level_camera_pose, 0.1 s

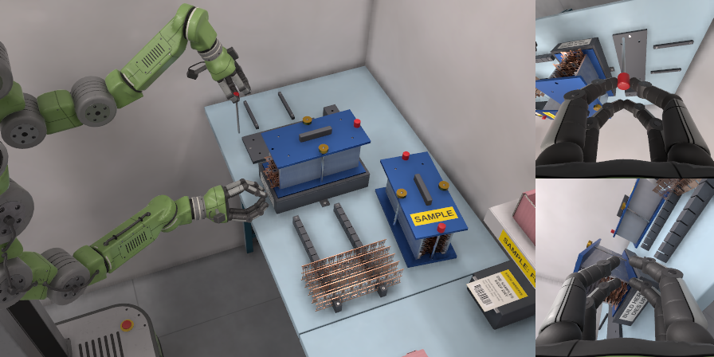R -52 1175 943, 97 7 24, 5 88 -47, 11, tips 19 -13 146, 18 14 147, -18 14 147, -18 -13 146. L -102 1028 1195, 41 91 7, -17 0 99, 12, tips 19 12 146, 18 -16 146, -18 -6 146, -18 4 146. Base. Camera 1278, -2 76 65, 100 3 0
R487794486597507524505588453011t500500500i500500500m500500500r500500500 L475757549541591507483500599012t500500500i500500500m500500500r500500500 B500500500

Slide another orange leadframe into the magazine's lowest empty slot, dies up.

R491797473599508515506567426012m500499500 L475757549541591507483500599000t500487494i498519492m500518491r500481489
